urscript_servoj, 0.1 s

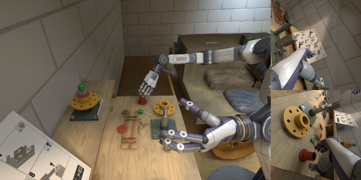R joints 41 55 -37 86 89 -56 -83, 630 -325 72, 52 -7 -85, 13 99 0, 56, tips 15 11 125, 21 82 125, 4 82 125, -13 82 122, -28 85 109. L joints 24 24 -15 137 -12 -71 134, 566 207 370, 86 -49 15, -51 -84 15, 96, tips 15 12 123, 21 -106 124, 4 -106 125, -13 -107 122, -28 -104 102. Torso joints 665. Base. Camera 647 511 658, 4 -83 -56, -100 -2 -4
servoj([0.7103, 0.9516, -0.6529, 1.5056, 1.5556, -0.9824, -1.4411]) # right
rq_move(106) # right
set_thumb([0.015, 0.011, 0.125]) # right
set_index([0.021, 0.082, 0.125]) # right
set_middle([0.004, 0.082, 0.125]) # right
set_ring([-0.013, 0.082, 0.122]) # right
set_little([-0.028, 0.085, 0.109]) # right
servoj([0.4210, 0.4177, -0.2665, 2.3958, -0.2091, -1.2384, 2.3365]) # left
rq_move(0) # left
set_thumb([0.015, 0.012, 0.123]) # left
set_index([0.021, -0.106, 0.124]) # left
set_middle([0.004, -0.106, 0.125]) # left
set_ring([-0.013, -0.107, 0.122]) # left
set_little([-0.028, -0.104, 0.102]) # left
set_torso([0.665])
set_base([0.000, 0.000, 0.0000])

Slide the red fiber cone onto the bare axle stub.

servoj([0.6715, 0.9355, -0.6507, 1.4809, 1.5593, -0.9433, -1.4863]) # right
set_index([0.021, 0.083, 0.125]) # right
set_middle([0.004, 0.082, 0.126]) # right
set_ring([-0.013, 0.083, 0.122]) # right
set_little([-0.027, 0.084, 0.109]) # right
